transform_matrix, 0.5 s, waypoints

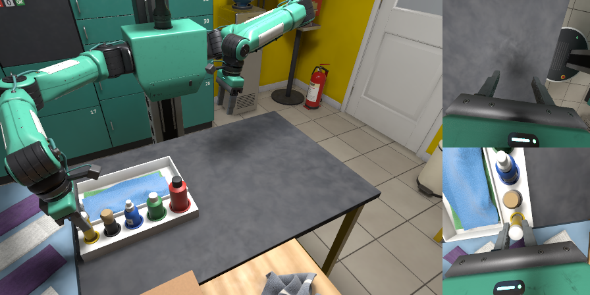R 725 -449 105, 0 17 -99, 100 0 0, 24. L 491 68 183, 1 -17 -98, -100 0 -1, 66. Base. Camera 1254 -341 667, -70 36 -61, 45 89 1
right matrix: 0.000 1.000 -0.003 0.725 0.986 0.001 0.169 -0.449 0.169 -0.003 -0.986 0.105; gripper: 0.024
left matrix: -0.004 -1.000 0.012 0.491 -0.985 0.002 -0.174 0.068 0.174 -0.013 -0.985 0.183; gripper: 0.066
base: 0.000 0.000 0.000

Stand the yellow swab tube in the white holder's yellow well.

right matrix: 0.004 1.000 -0.008 0.726 0.986 -0.003 0.170 -0.448 0.170 -0.009 -0.985 0.098; gripper: 0.022
left matrix: -0.001 -1.000 0.003 0.491 -0.986 0.000 -0.167 0.068 0.167 -0.003 -0.986 0.183
